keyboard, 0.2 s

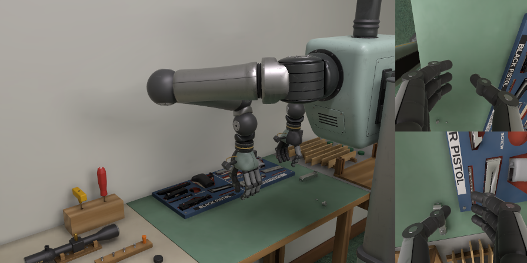R 390 658 1567, -4 100 6, -55 -7 83, 34, tips 0 -27 145, 23 25 147, 0 25 146, -23 25 147. L 148 603 1180, 0 100 0, -61 0 79, 29, tips 0 24 145, 23 -23 146, 0 -23 147, -23 -23 147. Base. Camera 739, 0 32 95, 100 0 0

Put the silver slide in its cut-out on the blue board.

R> d50 f13 s3 k2 l2 L> d1
